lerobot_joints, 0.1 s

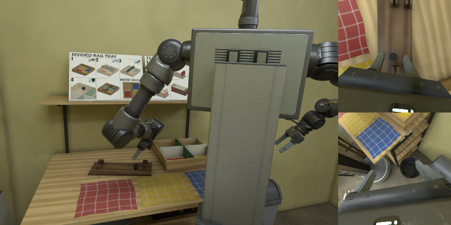R joints 53 60 -82 105 -45 9 38, 425 -256 207, 2 65 -76, 100 -3 0, 110. L joints -16 33 -9 109 7 -97 104, 305 494 96, -4 49 -87, 100 8 0, 50. Torso joints 933. Base. Camera -790 65 614, 95 22 -22, 23 -97 4
{"right_j1.pos": 53.4, "right_j2.pos": 60.3, "right_j3.pos": -81.7, "right_j4.pos": 105.2, "right_j5.pos": -45.1, "right_j6.pos": 8.6, "right_j7.pos": 38.0, "right_grip.pos": 100, "left_j1.pos": -15.7, "left_j2.pos": 32.8, "left_j3.pos": -8.8, "left_j4.pos": 108.8, "left_j5.pos": 6.9, "left_j6.pos": -97.2, "left_j7.pos": 103.8, "left_grip.pos": 46, "t1.pos": 932.9, "forward.pos": 0.0, "left.pos": 0.0, "turn_left.pos": 0.0}

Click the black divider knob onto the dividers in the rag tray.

{"right_j1.pos": 53.4, "right_j2.pos": 60.2, "right_j3.pos": -81.7, "right_j4.pos": 105.0, "right_j5.pos": -45.2, "right_j6.pos": 8.7, "right_j7.pos": 38.0, "right_grip.pos": 100, "left_j1.pos": -14.4, "left_j2.pos": 32.3, "left_j3.pos": -11.3, "left_j4.pos": 102.7, "left_j5.pos": 7.0, "left_j6.pos": -92.2, "left_j7.pos": 105.3, "left_grip.pos": 46, "t1.pos": 932.9, "forward.pos": 0.0, "left.pos": 0.0, "turn_left.pos": 0.0}
